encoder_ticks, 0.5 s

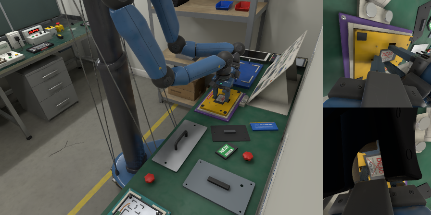R joints -41 14 80 0 -94 -30, 412 73 831, 0 0 -100, 94 -33 0, 51. L joints 5 7 83 33 -105 -20, 432 130 842, -19 -55 -81, -27 -77 58, 0. Torso joints 750. Base. Camera 400 -912 1537, -24 75 -61, 97 24 -9
1582,2204,2958,2048,983,1712,51,2109,2127,2998,2423,859,1815,0,750,0,0,2048

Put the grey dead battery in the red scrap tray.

1583,2207,2990,2049,945,1711,30,2106,2128,2984,2415,873,1809,0,749,0,0,2048
